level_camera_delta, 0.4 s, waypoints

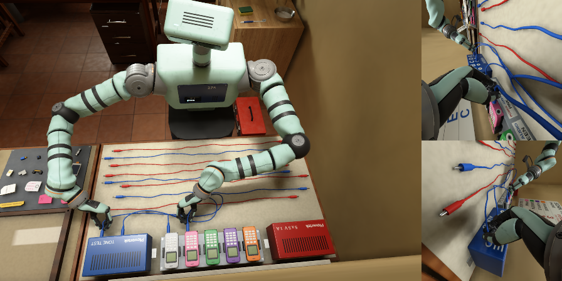R -345 843 144, 5 73 -68, 100 0 8, 0, tips 14 32 104, 20 42 105, 5 47 105. L -49 842 168, 6 74 -67, 100 0 8, 0, tips 14 -34 104, 20 -45 105, 6 -49 105. Base. Camera 892, 3 86 51, 100 -4 0

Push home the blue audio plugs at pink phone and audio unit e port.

R501488505507500501519t498491500i500513501m500508500 L500488505507500500519t499511501i500489500m499494500 B500500500
